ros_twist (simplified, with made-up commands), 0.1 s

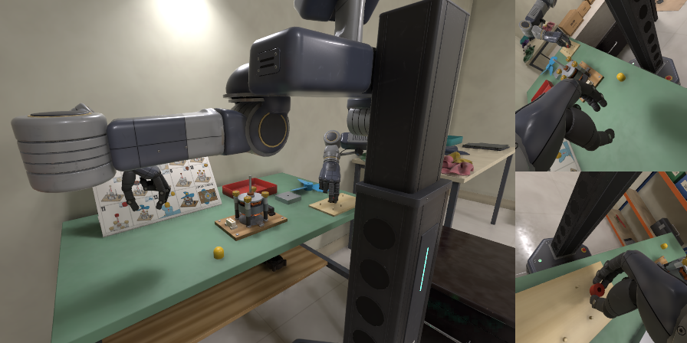R 220 -253 41, 0 -1 -100, -58 81 -1, 17, tips 15 29 124, 24 60 125, 6 61 125, -10 41 61, -21 40 55. L 320 385 153, 1 0 -100, 35 94 0, 40, tips 15 -19 124, 24 -74 125, 7 -74 125, -10 -40 66, -22 -39 59. Base. Camera -312 503 388, 78 -58 -26, -60 -80 -2

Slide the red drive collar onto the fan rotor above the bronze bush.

right_twist: {linear: {x: 0.034, y: 0.101, z: 0.192}, angular: {x: 0.00, y: 0.00, z: 0.00}}
right_gripper: {position: 0.001}
right_thumb: {thumb_x: 0.000, thumb_y: 0.000, thumb_z: 0.000}
right_index: {index_x: 0.000, index_y: 0.000, index_z: 0.000}
right_middle: {middle_x: 0.000, middle_y: 0.000, middle_z: 0.000}
right_ring: {ring_x: 0.000, ring_y: 0.000, ring_z: 0.000}
right_little: {little_x: 0.000, little_y: 0.006, little_z: -0.014}
left_twist: {linear: {x: 0.000, y: 0.000, z: 0.000}, angular: {x: 0.00, y: 0.00, z: 0.00}}
left_gripper: {position: 0.040}
left_thumb: {thumb_x: 0.000, thumb_y: 0.000, thumb_z: 0.000}
left_index: {index_x: 0.000, index_y: 0.000, index_z: 0.000}
left_middle: {middle_x: 0.000, middle_y: 0.000, middle_z: 0.000}
left_ring: {ring_x: 0.000, ring_y: 0.000, ring_z: 0.000}
left_little: {little_x: 0.000, little_y: 0.000, little_z: 0.000}
cmd_vel: {linear: {x: 0.000, y: 0.000}, angular: {z: 0.00}}
